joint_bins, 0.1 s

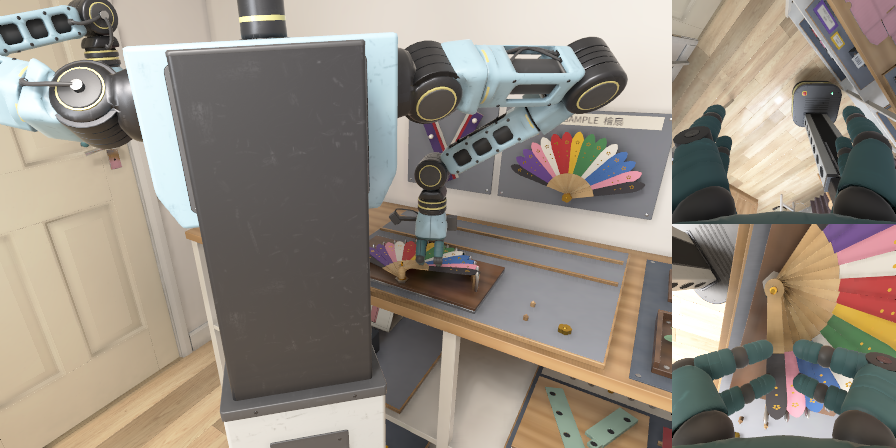R joints 32 94 -83 139 49 -57 83, 227 -317 846, 0 -1 -100, 91 -42 0, 15, tips 18 -16 108, 19 15 108, -19 16 108, -19 -16 108. L joints 147 76 -125 123 -69 101 -45, 362 306 1165, 0 0 -100, 0 -100 0, 112, tips 19 66 131, 19 -66 131, -19 -66 131, -19 66 131. Torso joints 768. Base. Camera -574 8 1322, 91 -13 -40, -16 -99 -5

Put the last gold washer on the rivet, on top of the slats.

134 121 135 117 138 118 106 39 128 128 128 128 128 128 128 128 128 128 128 128 128 128 128 128 128 128 128 255 128 128 128 128 128 128 128 128 128 128 128 128 128 128 128 128
